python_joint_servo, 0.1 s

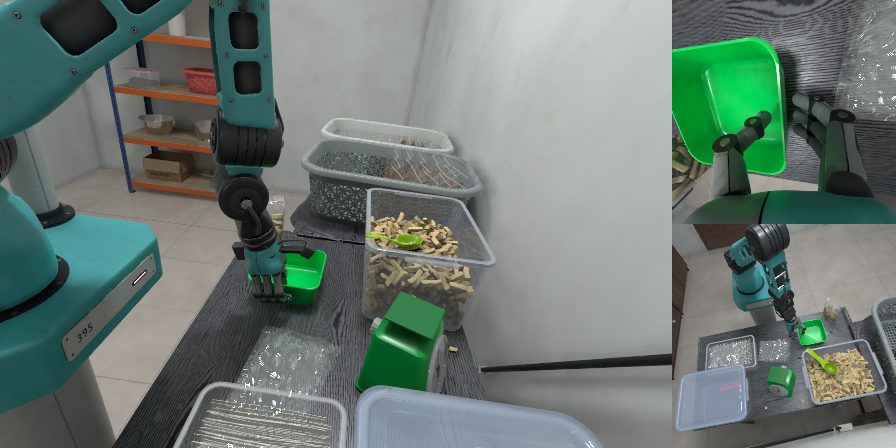R joints -29 47 140 -4 -24 121, 342 206 796, 24 21 -95, -2 -97 -22, 22, tips 0 -21 122, 19 16 123, 0 16 123, -19 16 123. Camera 452 -306 1216, -3 89 -46, 99 9 10
arm.servo_j([-0.513, 0.814, 2.438, -0.075, -0.426, 2.114])
arm.gripper.move(0.022)
arm.move_thumb(0.000, -0.021, 0.122)
arm.move_index(0.019, 0.016, 0.123)
arm.move_middle(0.000, 0.016, 0.123)
arm.move_ring(-0.019, 0.016, 0.123)

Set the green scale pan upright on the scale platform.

arm.servo_j([-0.514, 0.818, 2.435, -0.075, -0.429, 2.115])
arm.gripper.move(0.017)
arm.move_thumb(0.000, -0.016, 0.121)
arm.move_index(0.019, 0.013, 0.123)
arm.move_middle(0.000, 0.014, 0.123)
arm.move_ring(-0.019, 0.013, 0.123)
